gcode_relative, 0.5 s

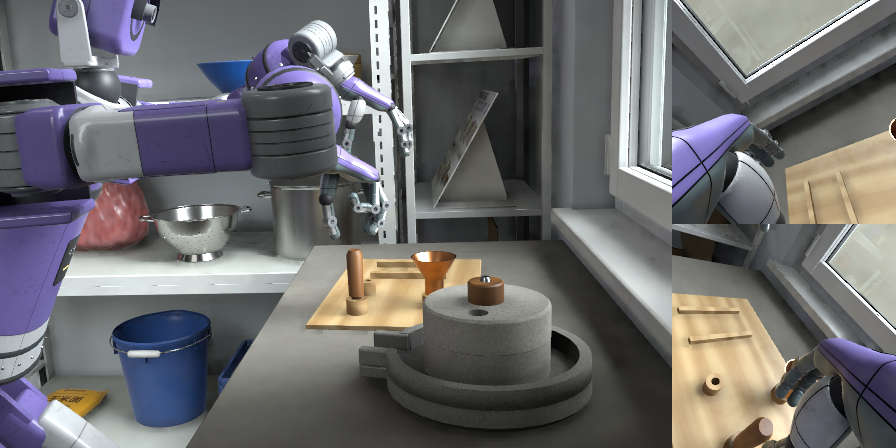R 461 53 146, 0 0 -100, 94 34 -1, 44, tips 15 18 124, 24 76 125, 6 76 125, -10 40 66. L 525 267 243, -1 -2 -100, -100 1 1, 92, tips 15 7 124, 21 -101 125, 4 -100 125, -12 -101 121. Base. Camera 387 -1031 373, 4 98 -20, 100 -6 -5

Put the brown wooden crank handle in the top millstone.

T1 G91 G1 X-0.4 Y1.3 Z-6.6 A0.0 B0.0 C0.0 S43.8
T2 G91 G1 X-6.7 Y29.0 Z-0.2 A1.1 B-0.3 C0.3 S92.6
